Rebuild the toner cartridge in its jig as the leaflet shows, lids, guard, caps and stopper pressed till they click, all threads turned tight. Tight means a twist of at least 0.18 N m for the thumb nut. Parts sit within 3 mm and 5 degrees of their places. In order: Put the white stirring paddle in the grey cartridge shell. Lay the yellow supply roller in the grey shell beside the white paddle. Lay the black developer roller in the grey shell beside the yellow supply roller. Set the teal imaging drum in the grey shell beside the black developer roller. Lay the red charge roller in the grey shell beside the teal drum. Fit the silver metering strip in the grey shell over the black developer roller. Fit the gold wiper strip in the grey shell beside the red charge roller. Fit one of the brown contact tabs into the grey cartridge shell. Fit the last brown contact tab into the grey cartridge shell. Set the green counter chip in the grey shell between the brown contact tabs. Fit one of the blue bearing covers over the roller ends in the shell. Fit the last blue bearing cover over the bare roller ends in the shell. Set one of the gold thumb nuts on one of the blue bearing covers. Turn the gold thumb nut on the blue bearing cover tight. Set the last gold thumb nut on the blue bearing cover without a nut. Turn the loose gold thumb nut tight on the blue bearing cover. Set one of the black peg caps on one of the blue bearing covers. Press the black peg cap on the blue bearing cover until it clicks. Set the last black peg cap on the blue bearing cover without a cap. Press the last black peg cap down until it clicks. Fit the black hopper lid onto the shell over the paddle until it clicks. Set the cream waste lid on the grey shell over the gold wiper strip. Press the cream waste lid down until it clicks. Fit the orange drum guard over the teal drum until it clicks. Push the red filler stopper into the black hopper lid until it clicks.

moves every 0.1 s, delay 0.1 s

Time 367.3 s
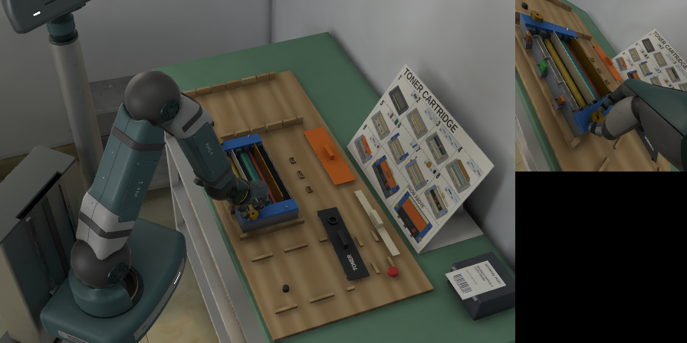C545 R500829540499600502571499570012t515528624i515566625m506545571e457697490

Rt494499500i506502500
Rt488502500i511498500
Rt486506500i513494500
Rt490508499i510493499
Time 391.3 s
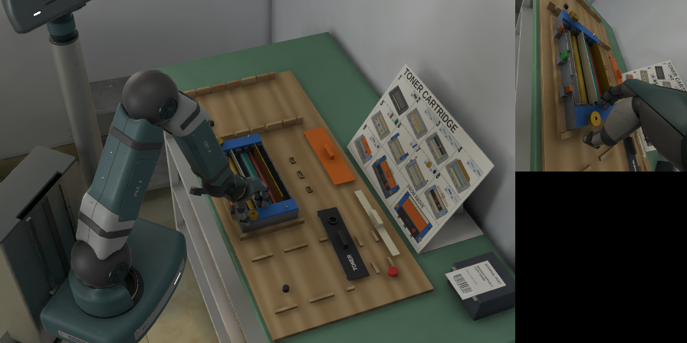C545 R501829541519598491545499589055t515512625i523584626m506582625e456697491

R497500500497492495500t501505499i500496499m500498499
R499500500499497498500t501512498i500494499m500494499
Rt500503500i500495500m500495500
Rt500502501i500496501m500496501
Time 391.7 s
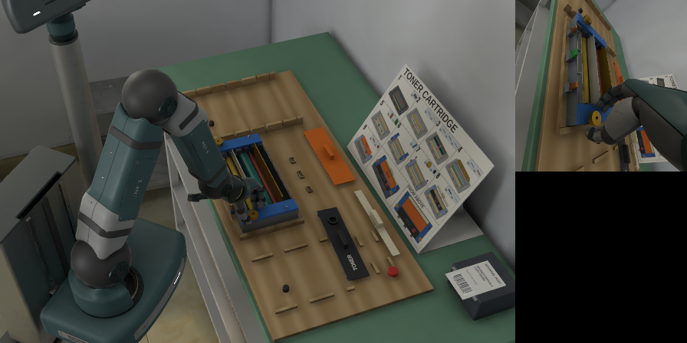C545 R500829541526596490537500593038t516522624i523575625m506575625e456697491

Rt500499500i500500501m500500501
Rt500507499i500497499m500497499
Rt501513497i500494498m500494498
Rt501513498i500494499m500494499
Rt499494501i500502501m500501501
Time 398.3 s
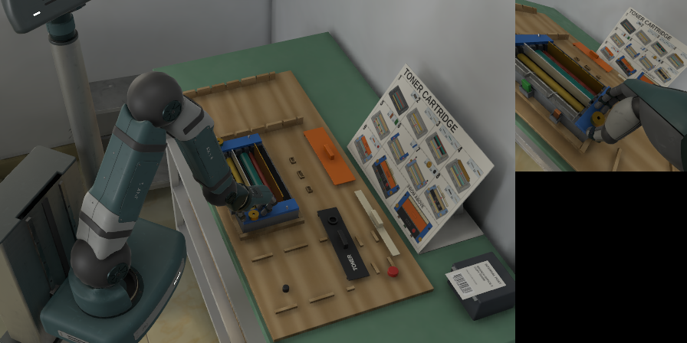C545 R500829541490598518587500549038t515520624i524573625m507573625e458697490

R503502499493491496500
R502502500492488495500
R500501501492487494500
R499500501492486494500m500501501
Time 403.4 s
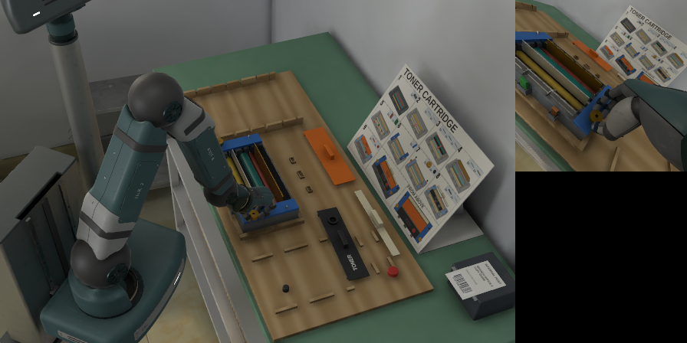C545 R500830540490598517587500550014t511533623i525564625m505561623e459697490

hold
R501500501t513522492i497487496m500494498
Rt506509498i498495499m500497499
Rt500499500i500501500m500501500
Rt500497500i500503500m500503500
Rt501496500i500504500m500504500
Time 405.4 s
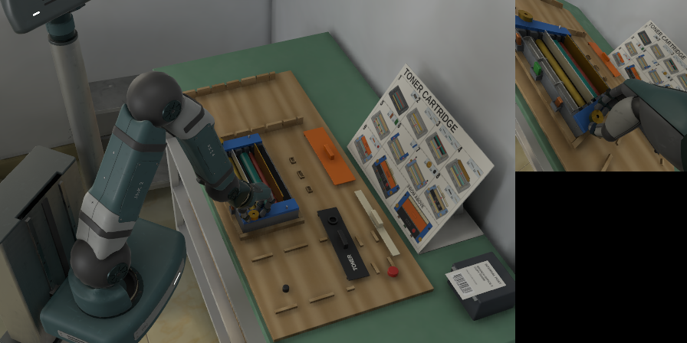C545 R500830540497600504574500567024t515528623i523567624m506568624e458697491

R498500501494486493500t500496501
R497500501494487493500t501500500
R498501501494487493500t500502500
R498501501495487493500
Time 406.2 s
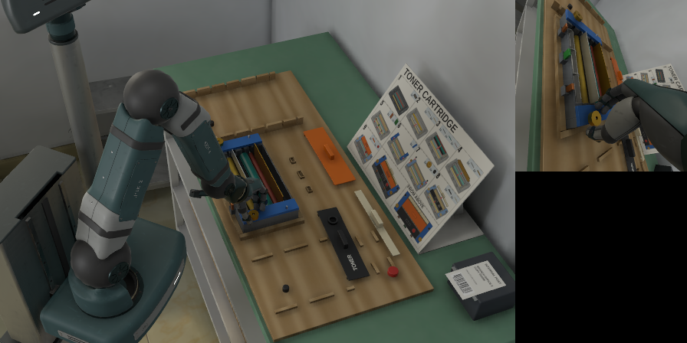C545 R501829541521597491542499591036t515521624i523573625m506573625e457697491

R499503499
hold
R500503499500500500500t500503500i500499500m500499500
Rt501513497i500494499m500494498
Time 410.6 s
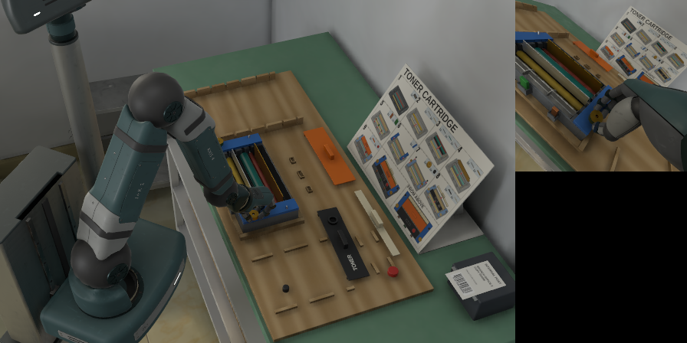C545 R500830540490598517587500550015t510533622i524564625m505562624e459697490

Rt501496500i500505500m500504500
Rt504490501i500509501m500509501
Rt506489501i500506500m501511501
Rt505492501i500503500m502511501
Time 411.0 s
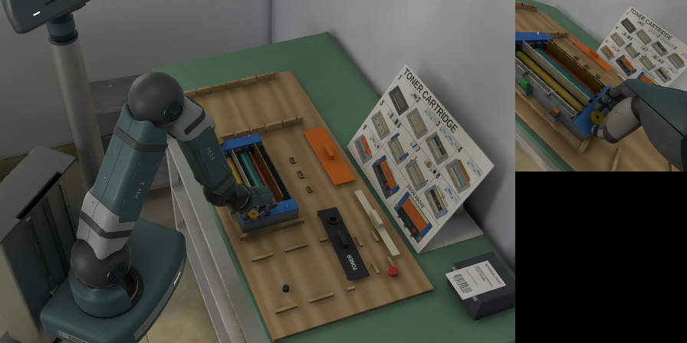C545 R500830540490598517587500550026t510527623i524570625m505566624e459697490

Rt503497501m502509501
R500501500t501500501
hold
Rm500503502
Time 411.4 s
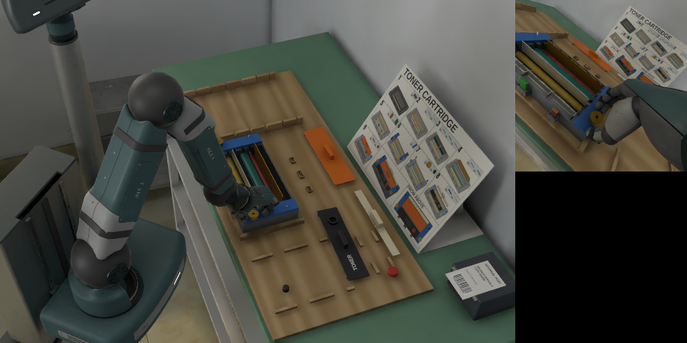C545 R500830540490598518587500549040t515519624i524573625m507576624e459697490

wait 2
Rm500502502
Rt500501500i500499500m499500501
R500502502498496499500t501505499m499499500
R500502503495491497500t501510498i500496499m499496499
R499502503493488496500t501514497i499494499m500495499
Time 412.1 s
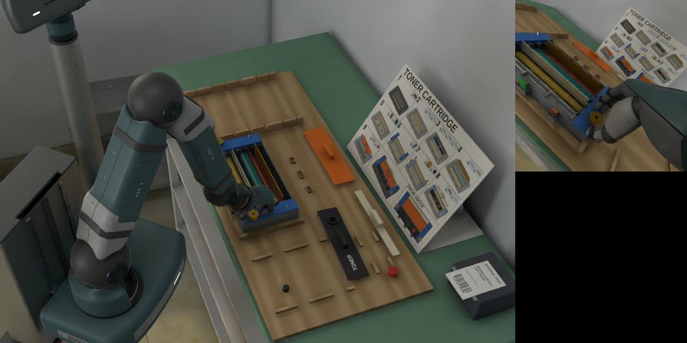C545 R501829540491598517587500550038t515520625i524572625m507575625e459697490

R499501502492487495500t500497501i500501501m500499501
R499501502493487495500t499494501i500503501
R499500503493487494500t499493501
R498500502493486494500m500503501
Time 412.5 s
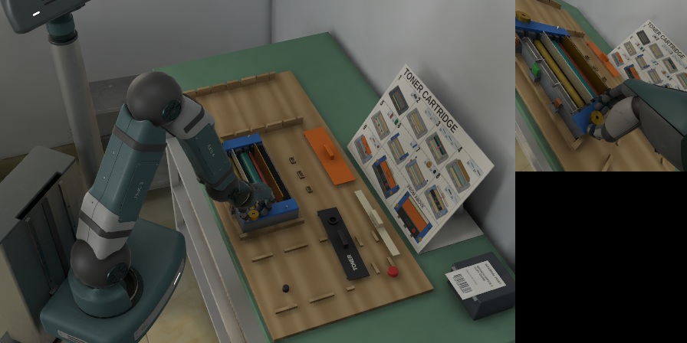C545 R501830540496600504575500566032t515524624i524571625m506570625e458697491

R498501502494486493500t500498500
R498501501494486493500t500501500m500501500
R498501501494487493500t500501500
R498501501495487493500
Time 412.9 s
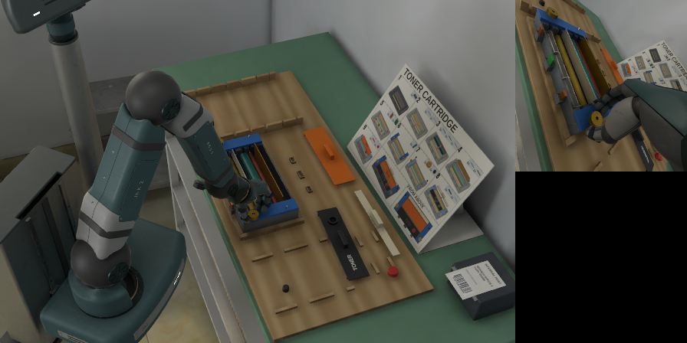C545 R501830541507600495560500580037t515520624i523572625m506573626e457697491

R497502500495487492500i501501500
R497502500495487492500
R497503500495488492500
R498503500497492495500
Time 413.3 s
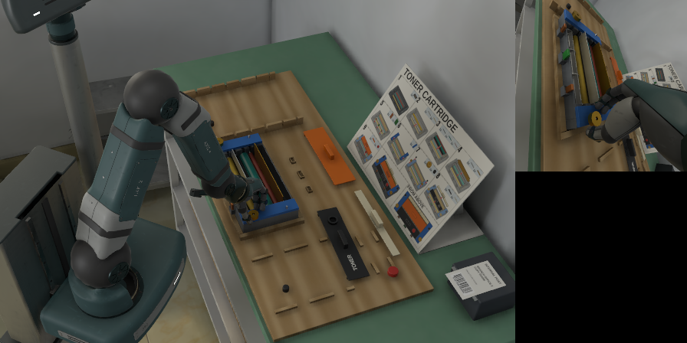C545 R501829541519598491546499589036t515521624i523572625m506573625e457697492

Rt500503500i501498501m500497500
Rt500506499i500499500m500497499
Rt501516497i500494499m500493498
Rt502524493i499488497m500488496
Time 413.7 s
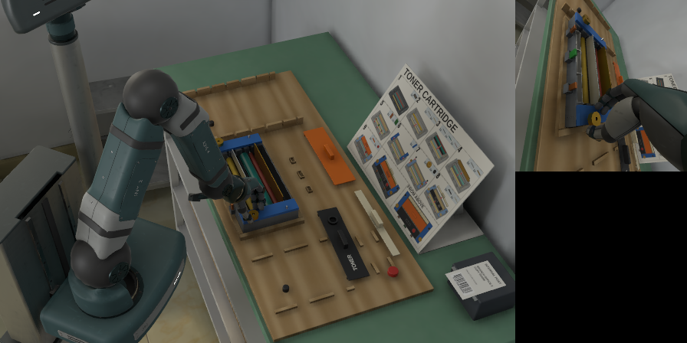C545 R500829541526596491537499593034t515523624i523572625m506571625e456697492

Ri500489498m500490497
Rt503520493i500492498
Rt503524491i500494498m499493497
hold
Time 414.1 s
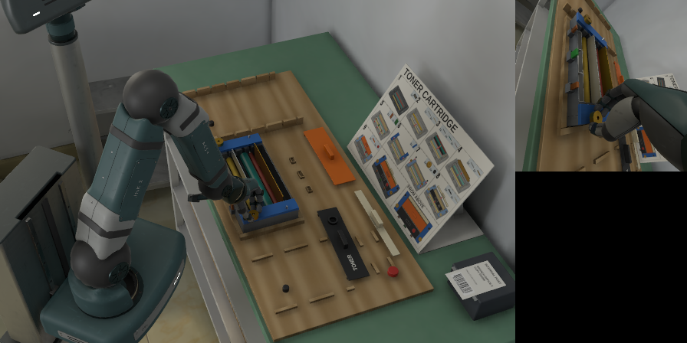C545 R500830541525596490537500593019t515530623i523564623m506564623e456697492

Rt503526491i499491499m500490497
Rm500490497
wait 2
R502502500501505503500
R503502500503510507500
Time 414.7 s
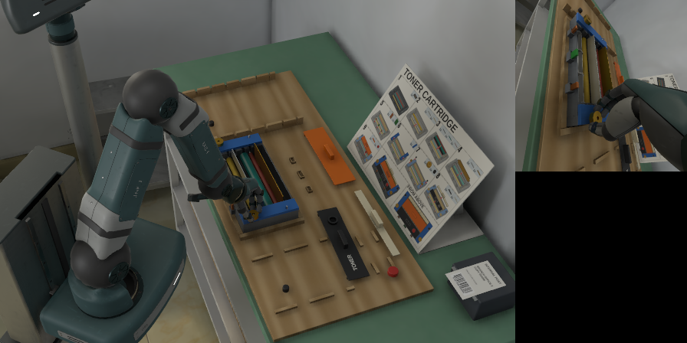C545 R500829541525596490538500593018t514530624i523563624m506563624e456697492

R503502500504513509500
R504502500504513508500
R504501500505513508500t506526490i499493497
R504501500505514508500
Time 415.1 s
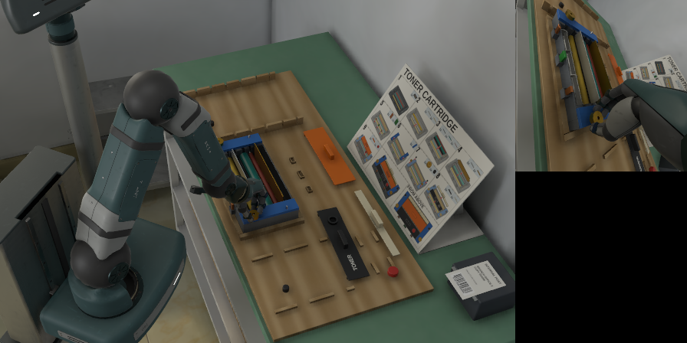C545 R500830541512599493553500585017t512530623i524563624m506563623e457697491

R504501500506514508500
R503501499507515507500
R503501499507515507500t510526490
R503501500507514507500
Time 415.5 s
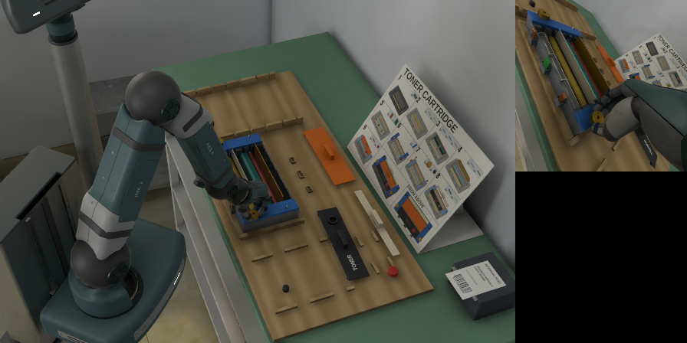C545 R500830540500600500569500572016t510531623i524563624m506562623e458697491

R503501500507514506500
R503501500508514506500t512525490i498491497
R503501500508514506500
R503501499508513505500
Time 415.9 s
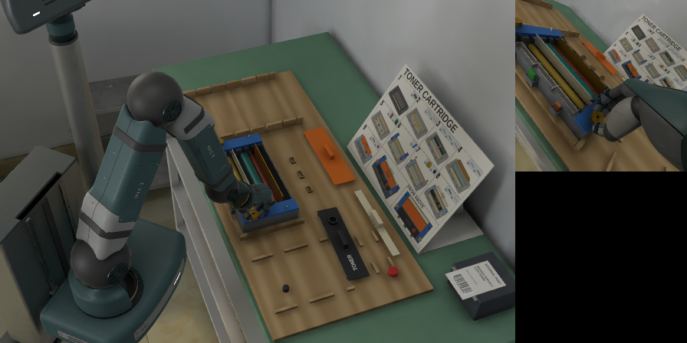C545 R500830540492599511582500557015t509532622i524563624m506563623e458697490

R502501500506509503500t515524491m500490496
hold
hold
R500500501500500500500t516524491
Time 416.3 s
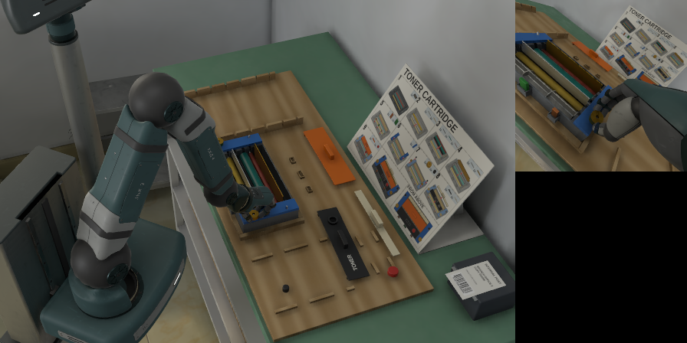C545 R500830540490598518587500549015t509532622i524563624m507563623e459697490

hold
Rt517524490
hold
Rt514521492i498492497m499491496
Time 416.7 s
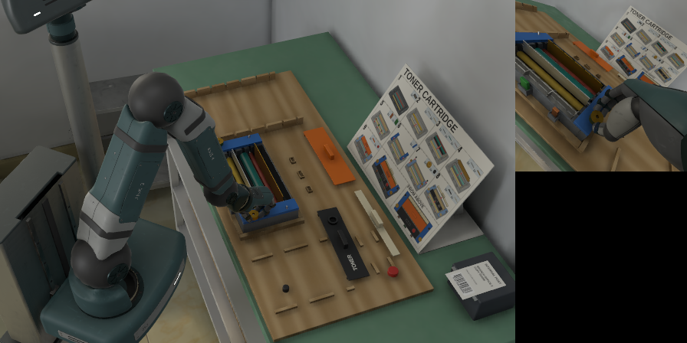C545 R500830540490598517587500550015t509533622i524563624m507563624e459697490

Rt506509498i499496499m499496498
Rt500499500i500501500m500501500
Rt500497500i500502500m501502500
Rt501495500i500505500m501504500
Rt504490501i500509501m500508501
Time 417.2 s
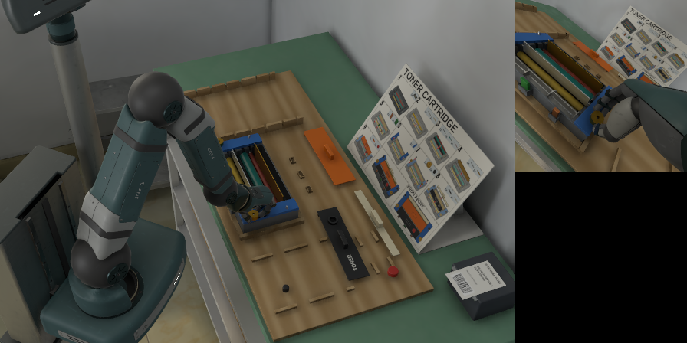C545 R500830540490598517587500550019t507530622i524565624m506565623e459697490

Rt507489502i500506501m500510502
Rt506493502m499510502
Rt503498501i500501500m499509502
hold
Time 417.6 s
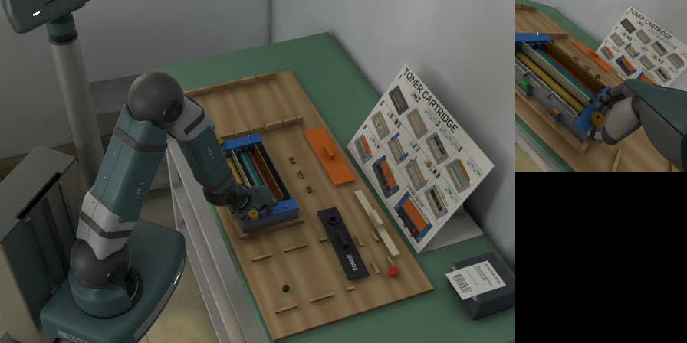C545 R500830540490598518587500549036t513520624i524572625m507571624e459697490

Rm500506502
hold
Rt501500500
Rm500504502
R500500501
R501497501m500503502
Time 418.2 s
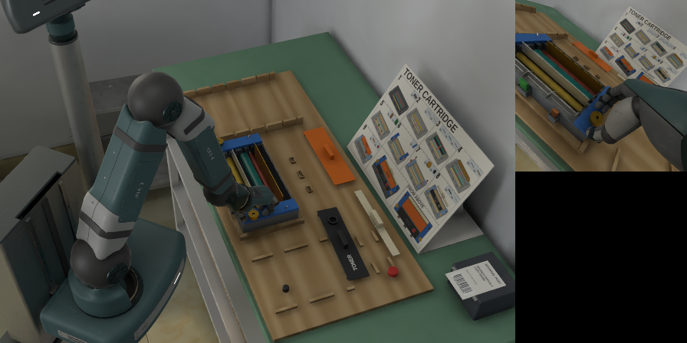C545 R500829540490598518587500549039t515520624i524573625m506576625e459697490

R501494501500501501500
R500491500m500497500
R500493500m500495499
R500497500
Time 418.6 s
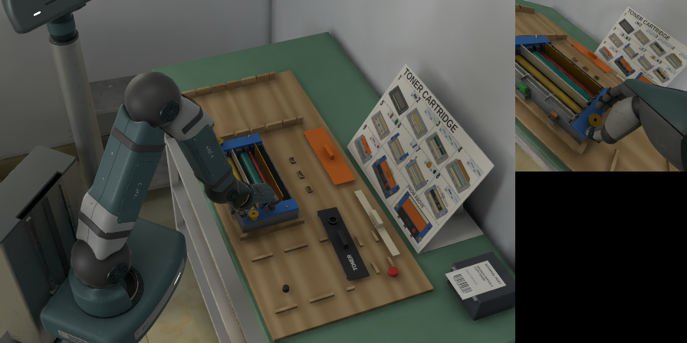C545 R501828540489598518587500549041t515520624i524573625m506579627e457696488

hold
Rm500499499
hold
Rt500498500i500504501m500497499
Rt500490502i498514503m499485490
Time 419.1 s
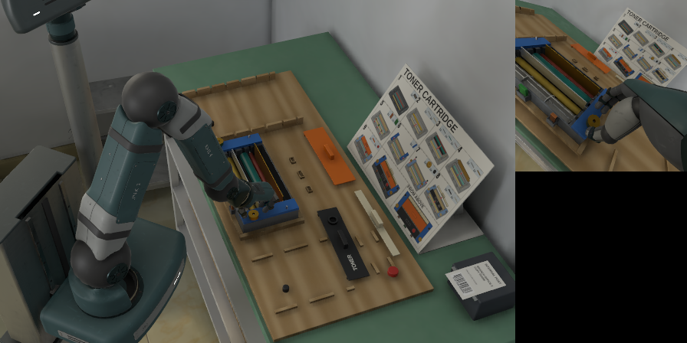C545 R501826541489598518587501548038t515520624i524573625m506573625e457695488

Rt500478501i496522501m499475474
Rt500473499i493525498m500475460
Rt500479497i494519496m501487463
Rt500488497i495510497
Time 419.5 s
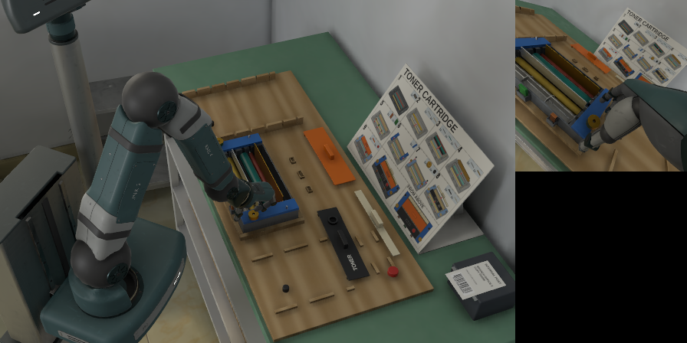C545 R501826541489598518587501548062t515495625i518600626m506545590e457695488

Ri498503499m500499491
Rm500500496
hold
hold
R500495500
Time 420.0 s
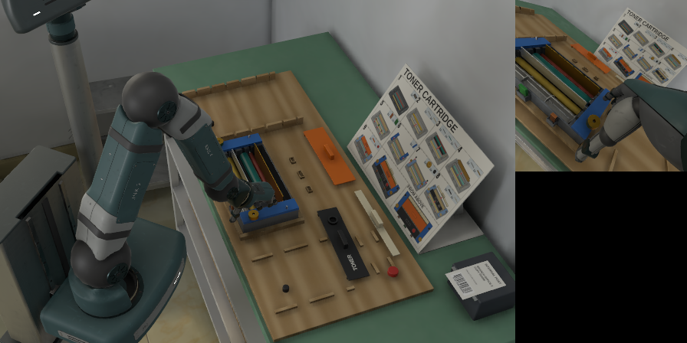C545 R501826541489598518587501548072t515488623i515606624m506544574e457695488

R500490500t500506501i500497501
R500488500t500517502i500488502
R500489499t500516501
R500493500t500513500i500487500
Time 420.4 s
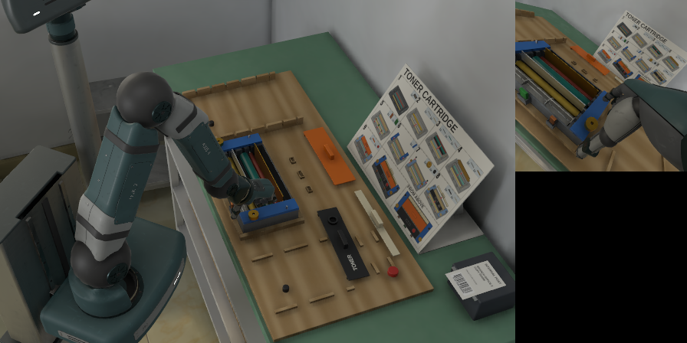C545 R501823541489598518587501548063t515495624i515601625m506544574e454694486

Rt500511500i500489500
Rt500515500i500489500
Rt500515500i500488500
Rt500511500i500489500
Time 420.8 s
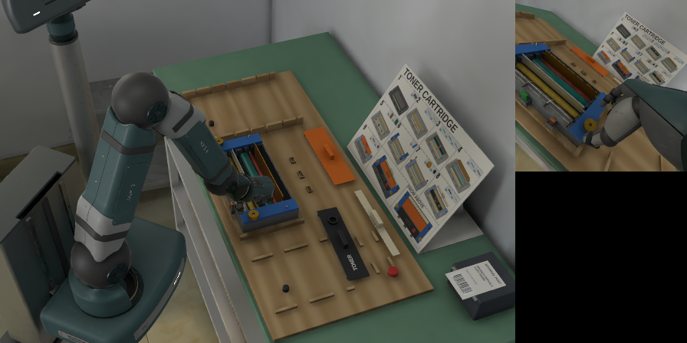C545 R501821541489598518587501548037t515512625i515585626m506544574e453693484

Rt500508500i500488500
Rt500500499i500496499 B500500499
Rt501511497i501487497m500500498 B500500494
Rt500502499i500495499m501500500 B500500484
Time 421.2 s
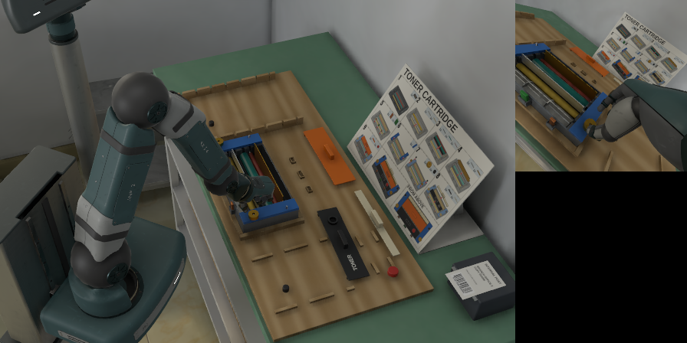C545 R501821541489598518588501548019t515524624i516572625m506544574e453693484

Rt501512497i501487497m500500498 B500500472
R500500499t499497502i499503502m500500502 B500500461
R500500499t500505500i500496500m500499500 B500500451
Rt499494502i499506502m500500502 B500500443
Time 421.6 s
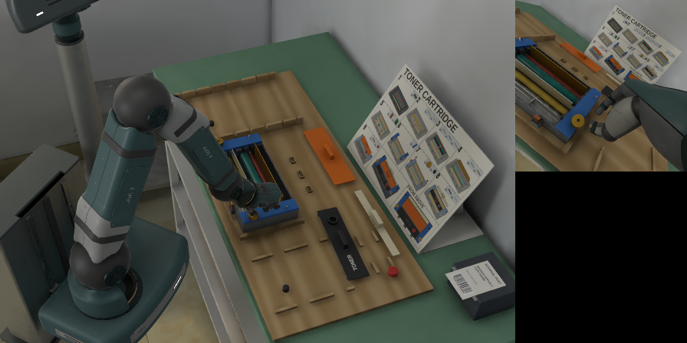C545 R506821534491598519591501542006t516531622i516562624m506544573e454693481

R501500499 B500500435
B500500429
B500500424
B500500422
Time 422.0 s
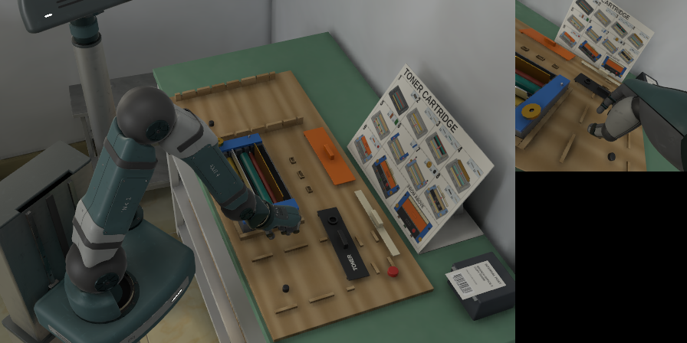C545 R518821515495598520597500524014t515526624i515567626m506544574e457693473

B500500421
B500500422
B500500424
B500500429
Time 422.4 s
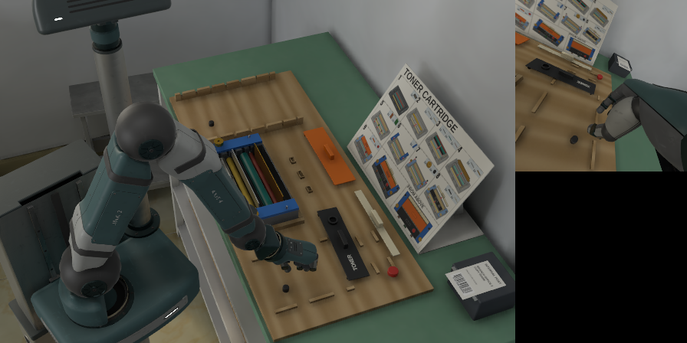C545 R526821489499598521600501500015t515526624i515568626m506544575e457693463

B500500434
B500500441
B500500450
B500500461
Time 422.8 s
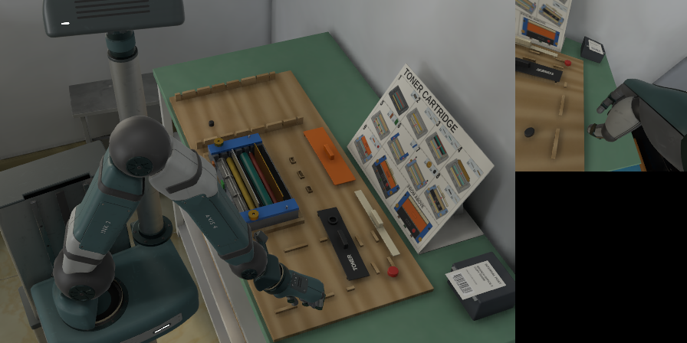C545 R529821466504598520598501480015t515526624i515568626m506544575e456693454

B500500471
R500499501 B500500482
hold
R500500501 B496500500
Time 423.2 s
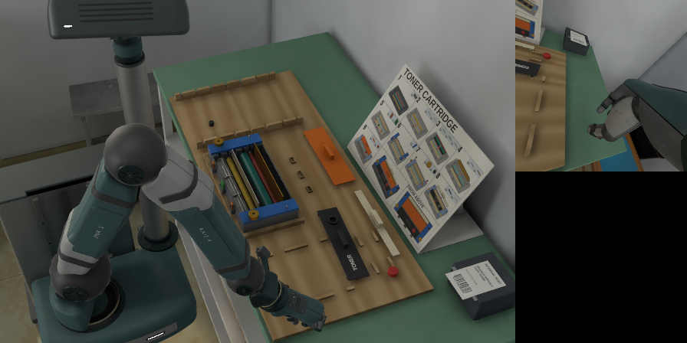C545 R528821456505598520596501472015t515526624i515568626m506544575e455693451

B489500501
B482500500
B475500500
B468500500
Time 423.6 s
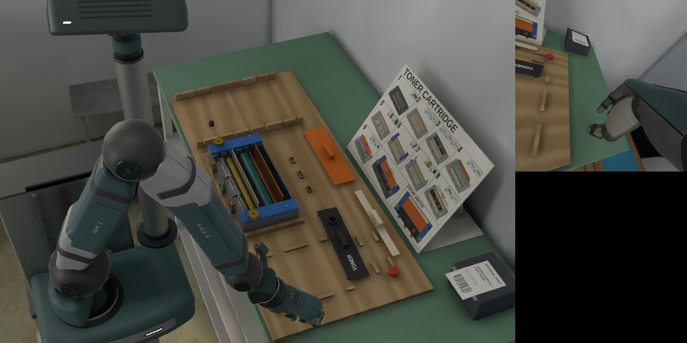C545 R527821460506598520596501471015t515526624i515568626m506544575e453693455

B461500500
B455500500
B449500499
B444500499
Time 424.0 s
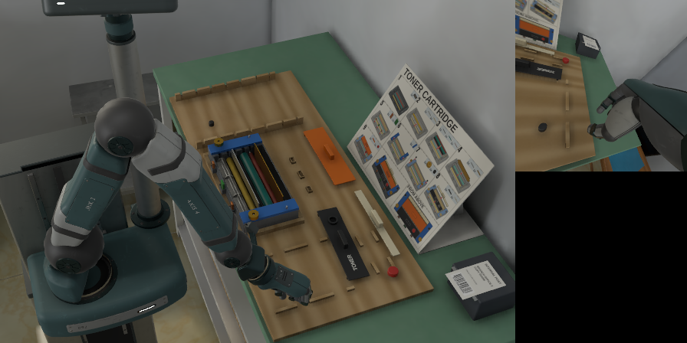C545 R521821475506598520596501471015t515526624i515568626m506544575e448693470

B440500499
B436500499
B433500499
B430500499
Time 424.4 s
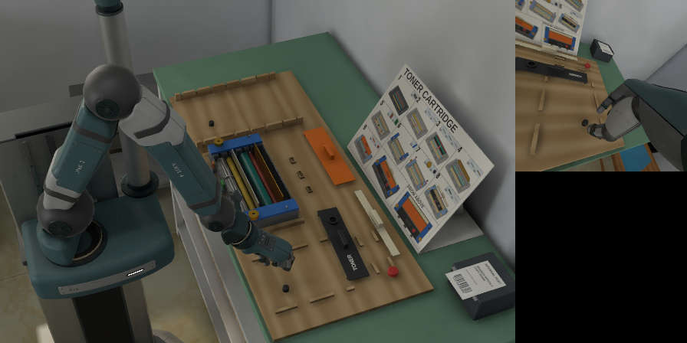C545 R512821498506598520596501471015t515526624i515568626m506544575e439693493

B429500499
B428500499
B427500499
B428500499
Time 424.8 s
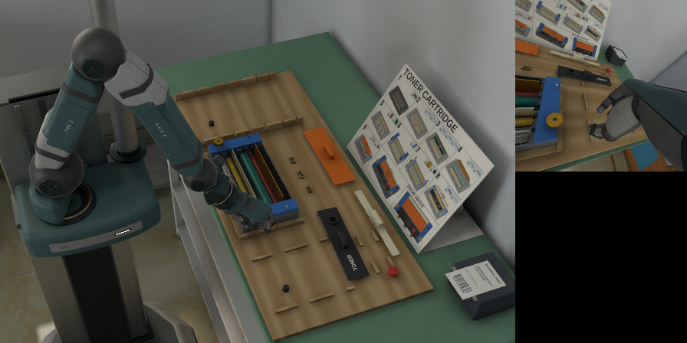C545 R501821527506598520596501471015t515526624i515568626m506544575e428693522

B429500499
B431500499
B434500499
B437500499
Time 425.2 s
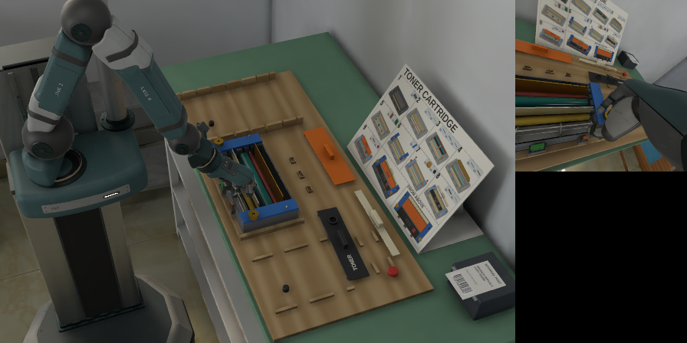C545 R491821555506598520596500470015t515526624i515568626m506544575e417693551

B441500499
B445500499
B451500499
B457500500
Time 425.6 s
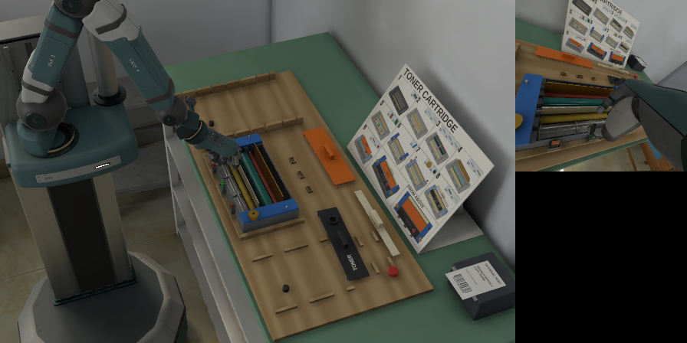C545 R482821579506598520595500470015t515526624i515568626m506544575e408693575

R500500499 B463500500
B470500500
B476500500
B484500500
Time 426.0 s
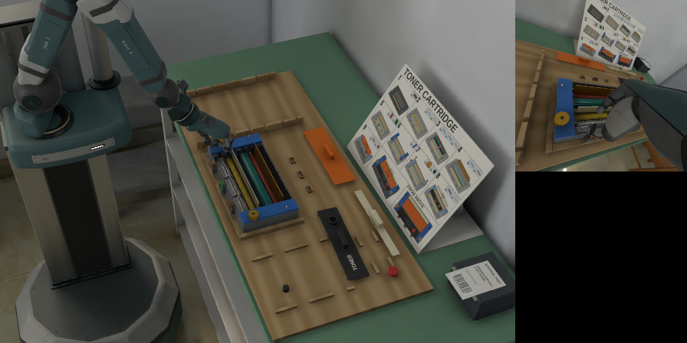C545 R476821593506598520595500470015t515526624i515568626m506544575e402693590

B491500500
B497500504
B500500516
B501500534
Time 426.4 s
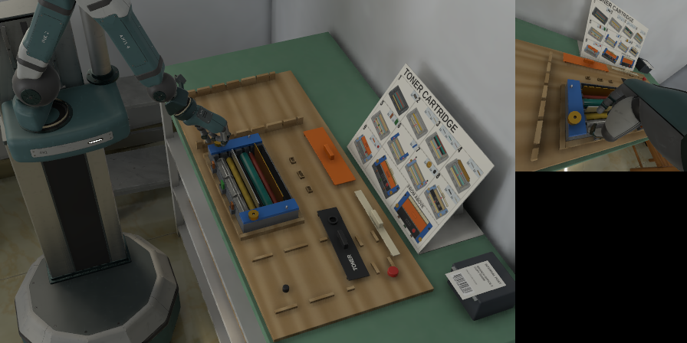C545 R474821599506598520595500470015t515526624i515568626m506544575e401693595

R500500501 B500500550
B500500559
R500500501 B500500560
B500500553
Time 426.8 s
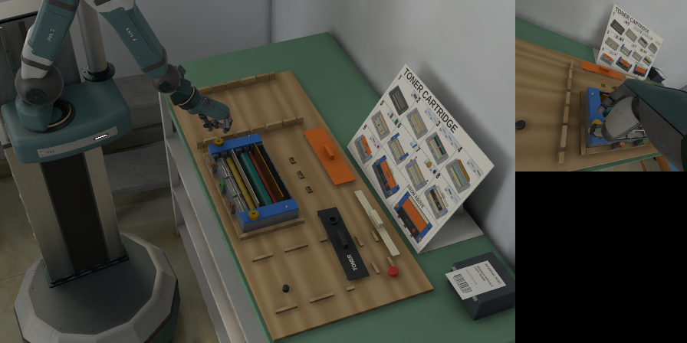C545 R475821614503598521599501483015t515526624i515568626m506544575e403693600

B500500540
B500500521
R500500499
hold
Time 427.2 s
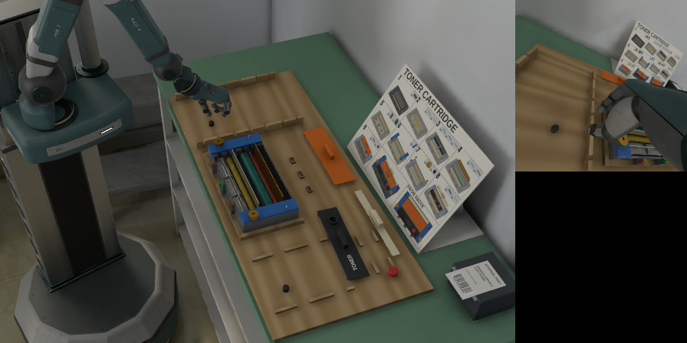C545 R474821629500598521600501495015t515526624i515568626m506544575e404693606

hold
R499499500
hold
hold
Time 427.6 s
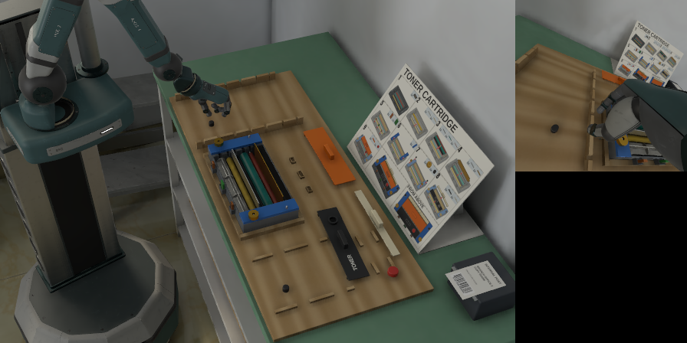C545 R474821628500598521600501495015t515526624i515568626m506544575e403693605

hold
R504500488499503500500
R509500474499506500500
R513501461498508500500
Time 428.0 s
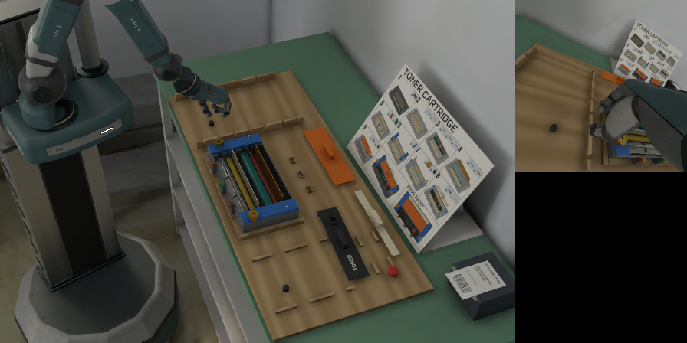C545 R474821626501598521600501494015t515526624i515568626m506544575e403693605

R515501453498509500500
R516501449497510500500
R517501448497510500500
R517501447497509500500
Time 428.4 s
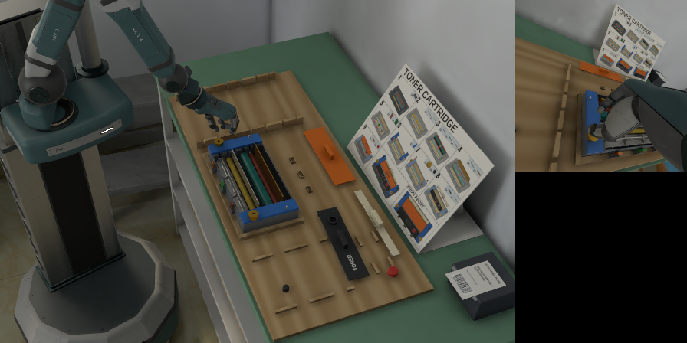C545 R480822608503598518598500481015t515526624i515568626m506544575e406694599

R517501446497509500500
R517501446497509501500
R516501446497508501500
R516501446497508500500
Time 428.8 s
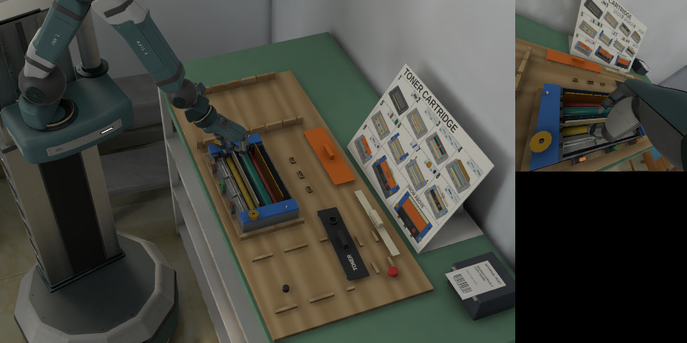C545 R487822590504599514595500469015t515526624i515568626m506544575e410696592

R516501446497507500500
R517501446497507501500
R517501447498506501500
R516501447498506501500
